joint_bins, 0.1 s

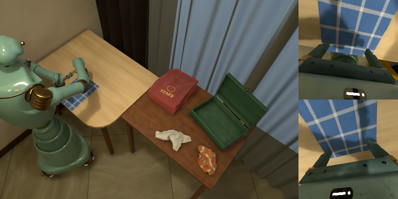R joints 58 -1 -84 60 83 -93 -90, 449 27 51, -1 0 -100, 0 100 0, 110. L joints 29 17 -75 109 71 -121 119, 259 24 52, -1 -1 -100, 0 -100 1, 110. Torso joints 418. Base. Camera -109 -1121 1615, 41 34 -84, 66 -75 2

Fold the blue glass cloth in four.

128 127 128 126 128 129 126 255 128 128 128 127 128 129 127 255 128 115 129 128
